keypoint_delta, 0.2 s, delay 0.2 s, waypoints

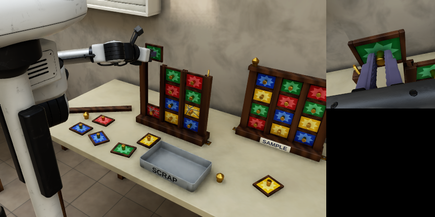R -40 356 1090, 52 27 81, 84 0 -54, 14. Base. Camera 697, 1 49 87, 100 -2 0

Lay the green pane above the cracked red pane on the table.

R496498495511503491487503506 B500500500
